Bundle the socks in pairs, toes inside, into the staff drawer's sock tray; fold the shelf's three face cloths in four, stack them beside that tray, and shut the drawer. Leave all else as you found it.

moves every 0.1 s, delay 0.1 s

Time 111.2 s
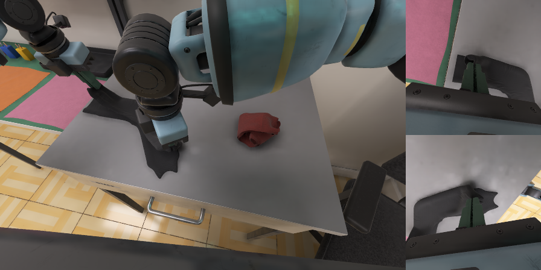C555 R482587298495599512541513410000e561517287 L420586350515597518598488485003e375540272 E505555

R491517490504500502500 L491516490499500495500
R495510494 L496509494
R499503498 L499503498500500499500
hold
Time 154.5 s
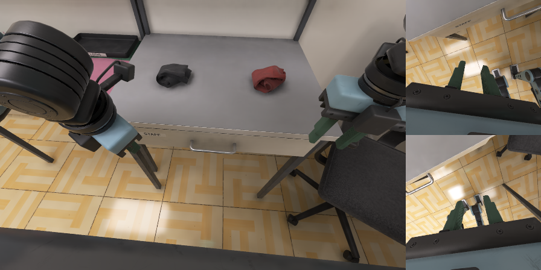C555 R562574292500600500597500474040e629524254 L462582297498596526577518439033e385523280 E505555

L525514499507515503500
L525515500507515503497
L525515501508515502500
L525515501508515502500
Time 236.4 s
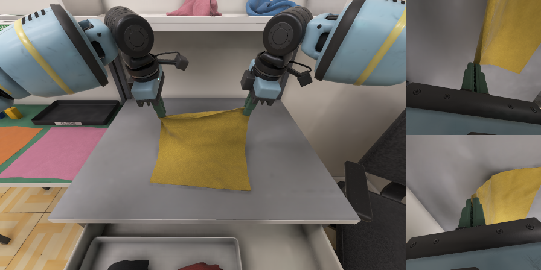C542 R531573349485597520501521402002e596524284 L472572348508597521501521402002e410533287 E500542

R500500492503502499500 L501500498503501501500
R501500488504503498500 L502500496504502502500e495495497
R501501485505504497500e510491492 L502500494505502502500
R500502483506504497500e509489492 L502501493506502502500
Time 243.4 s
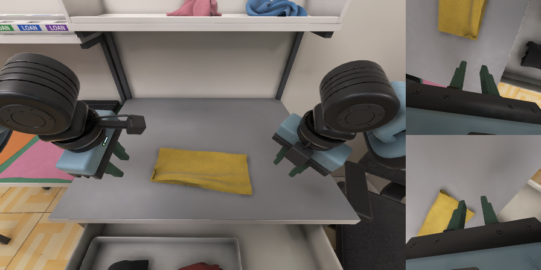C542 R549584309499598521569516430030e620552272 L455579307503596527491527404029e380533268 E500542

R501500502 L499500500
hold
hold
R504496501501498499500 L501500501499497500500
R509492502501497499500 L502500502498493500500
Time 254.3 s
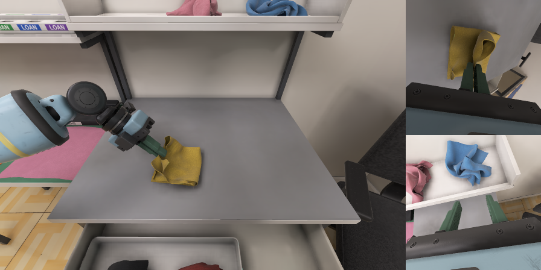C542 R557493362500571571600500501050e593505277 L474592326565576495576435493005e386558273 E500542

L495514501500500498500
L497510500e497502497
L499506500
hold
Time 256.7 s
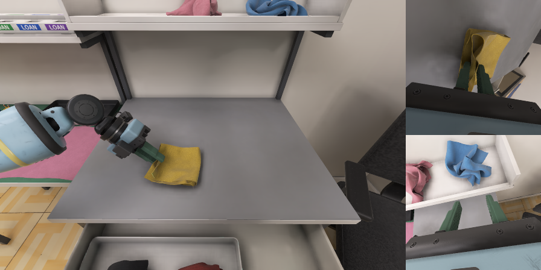C542 R557493362500571571600500501050e593505277 L470598326567574494574433495016e383561270 E500542

L480487501501501500506
L483488501501500505500
L488489501500499511506
L492490500500499515500
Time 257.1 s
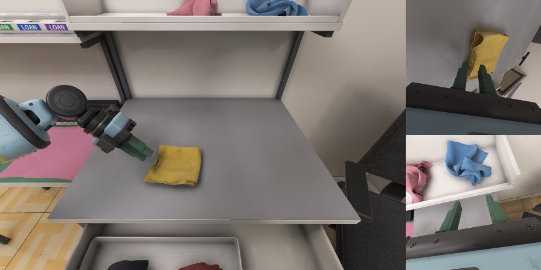C542 R557493362500571571600500501050e593505277 L462592326565576495576435493022e380558268 E500542

L493492500501499517505e507480509
L494493501501499516500e508481509
L494495501501499514503e508483509
L496498500500499511500e507489507
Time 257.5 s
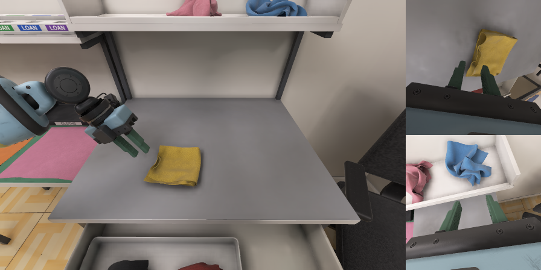C542 R557493362500571571600500501050e593505277 L459589327546589497589454494033e382551271 E500542

L498498500500499508500
L499498500500500504500
R500501500
hold
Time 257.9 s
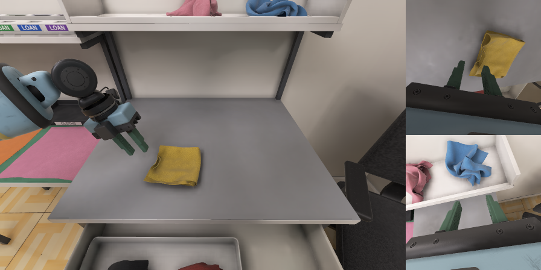C542 R557493362500571571600500501050e593505277 L457588327535594497594465495036e385547273 E500542

hold
L508502500501500504500
L516505500501501508505
L522509500501501511500
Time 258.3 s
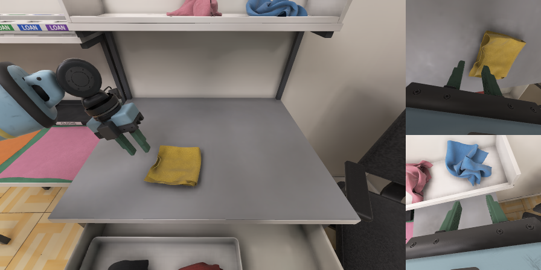C542 R557493362500571571600500501050e593505277 L460588327531595498595469495036e386547274 E500542

L522514500501500513506
L516519500501500512500
L509521500501501509500
L503521500
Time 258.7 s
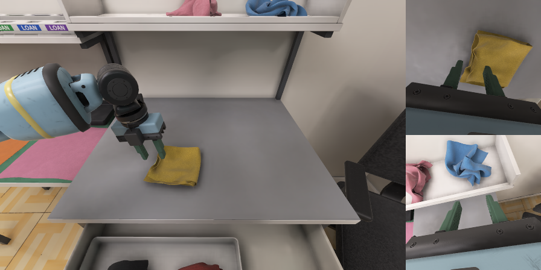C542 R557493362500571571600500501050e593505277 L467595327514599499599486494042e396546282 E500542

L502518500
L501511500
hold
L500500500
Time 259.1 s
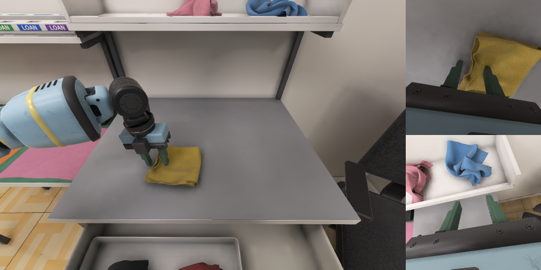C542 R557493362500571571600500501050e593505277 L468601327512599499599488493042e398549283 E500542

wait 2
L500501500
L500502500
L500503500
L500504500
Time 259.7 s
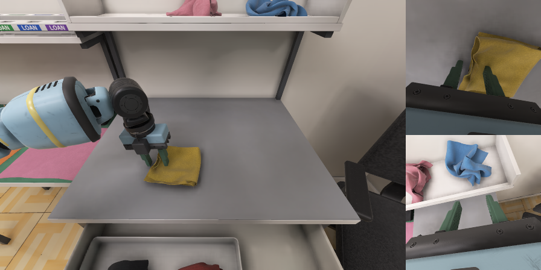C542 R557493362500571571600500501050e593505277 L468602327512599499599488493042e398549283 E500542

L501504500
L501503500500500500493
L502503499
L503503499500500500493
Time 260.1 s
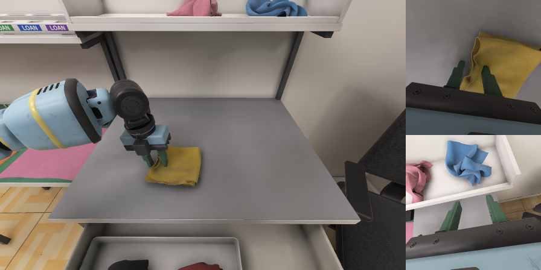C542 R557493362500571571600500501050e593505277 L468603327512599499599488493036e399550283 E500542

L504503499
L505502499500500500492
L505502499
L504502500499500499490
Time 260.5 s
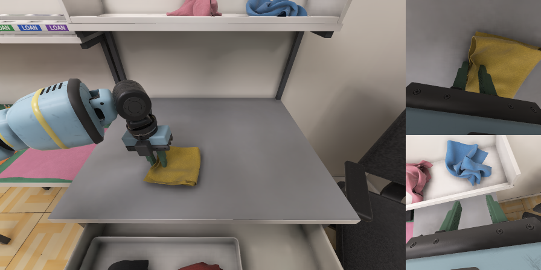C542 R557493362500571571600500501050e593505277 L470603326511599499599489493022e399550283 E500542

L504502500499500499490
L503503500500500500493
L503503499500500500493
L504504499
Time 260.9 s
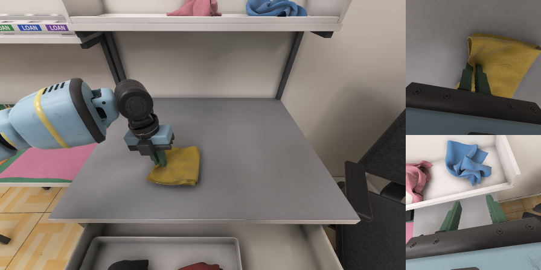C542 R557493362500571571600500501050e593505277 L471603327512599499599488493008e400550284 E500542

L504504499
L503503499
hold
L501503500
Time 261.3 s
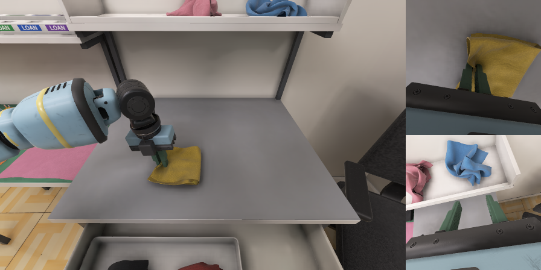C542 R557493362500571571600500501050e593505277 L472602326512599499599488494008e401550284 E500542

hold
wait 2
L502499500500500501500
L504493500
L506487500500500501500
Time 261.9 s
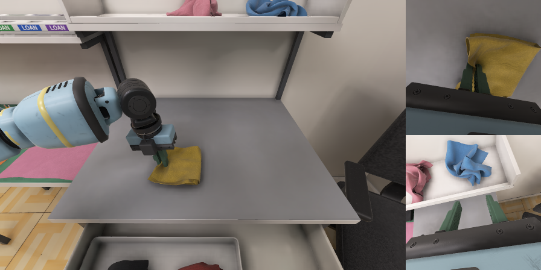C542 R557493362500571571600500501050e593505277 L473602326511599499599489493006e401550284 E500542

L507482500500500502500
L509477499
L510476500500500502500
L511476500500500502500
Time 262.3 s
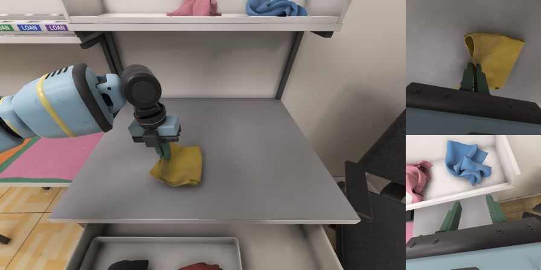C542 R557493362500571571600500501050e593505277 L476594326509600499599491493005e405546286 E500542

L512476499500499502500
L513476499
L513476499500499501500e512485503
L514477498500499501500e514482503
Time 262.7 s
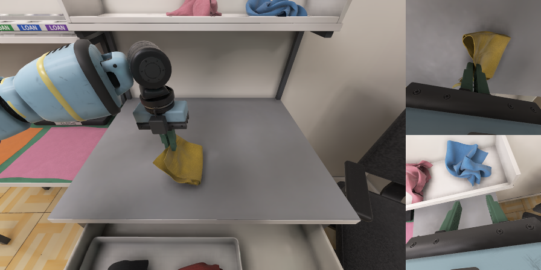C542 R557493362500571571600500501050e593505277 L481583326507600499600493494005e410541288 E500542

L514478499e515485503
L514479499500499501500
L513482499
L511485499
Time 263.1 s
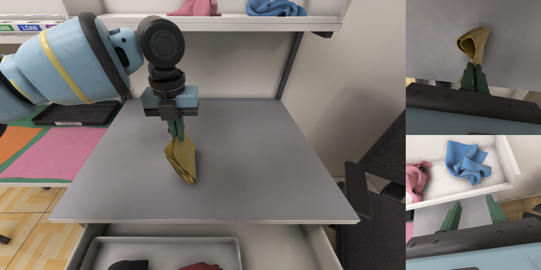C542 R557493362500571571600500501050e593505277 L487574325505600499600495496005e416534289 E500542

L508490499
L504494499
hold
hold
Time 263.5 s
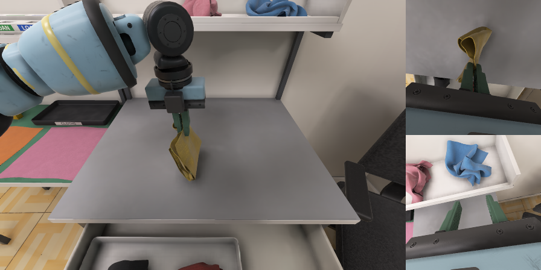C542 R557493362500571571600500501050e593505277 L490570325505600499600495496005e420532290 E500542

hold
hold
hold
hold
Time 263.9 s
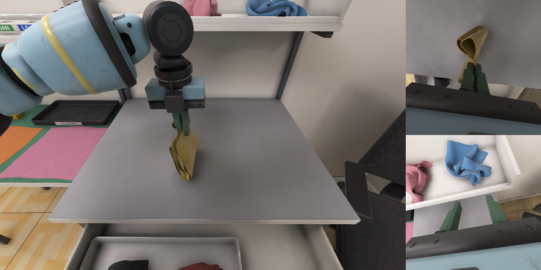C542 R557493362500571571600500501050e593505277 L490570325505600499600495496005e420532290 E500542

hold
hold
hold
hold
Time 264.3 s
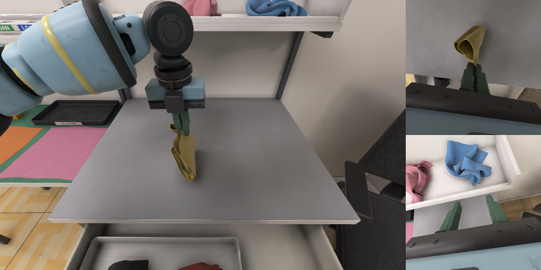C542 R557493362500571571600500501050e593505277 L490570325505600499600495496005e420532290 E500542

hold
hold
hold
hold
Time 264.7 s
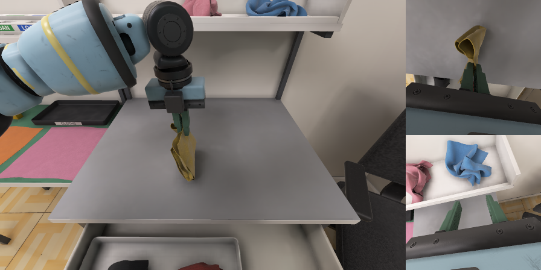C542 R557493362500571571600500501050e593505277 L490570325505600499600495496005e420532290 E500542

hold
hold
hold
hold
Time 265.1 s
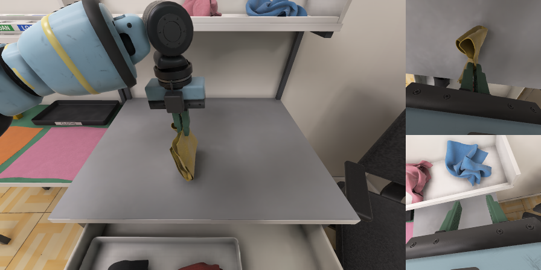C542 R557493362500571571600500501050e593505277 L490570325505600499600495496005e420532290 E500542

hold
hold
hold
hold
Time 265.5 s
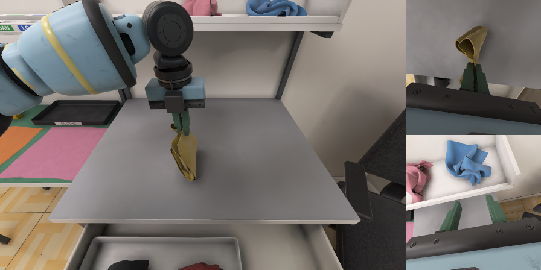C542 R557493362500571571600500501050e593505277 L490570325505600499600495496005e420532290 E500542

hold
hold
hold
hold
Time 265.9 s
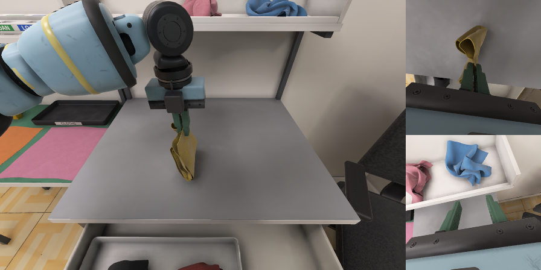C542 R557493362500571571600500501050e593505277 L490570325505600499600495496005e420532290 E500542

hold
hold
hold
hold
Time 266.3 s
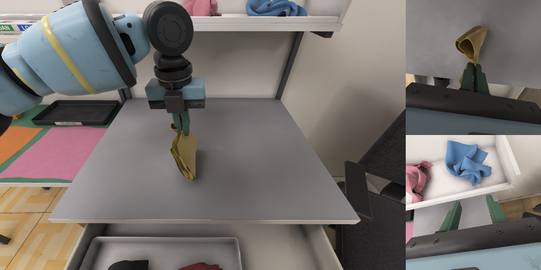C542 R557493362500571571600500501050e593505277 L490570325505600499600495496005e420532290 E500542

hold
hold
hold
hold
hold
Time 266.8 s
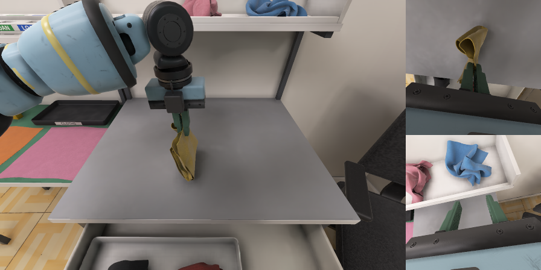C542 R557493362500571571600500501050e593505277 L490570325505600499600495496005e420532290 E500542

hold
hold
L507500496500499499500
L515499492500498496500
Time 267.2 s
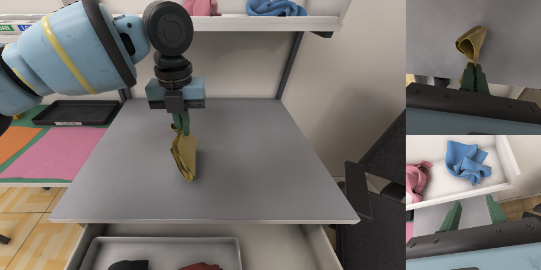C542 R557493362500571571600500501050e593505277 L490570325506600499600494496005e420532290 E500542

L522498488500498494500
L527497484500498492500
L532498481500498490500
L534498478500497489500e506504502
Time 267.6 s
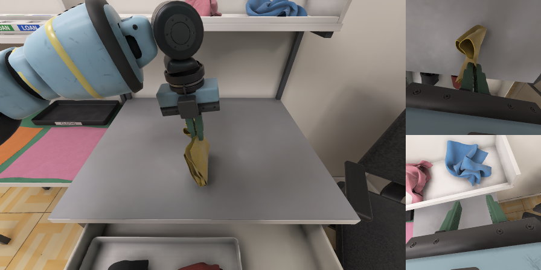C542 R557493362500571571600500501050e593505277 L501569319515599500599485499005e422533290 E500542

L534498477499497489500e504503501
L533498476499497489500
L531499475499497489500
L530499474500498489500
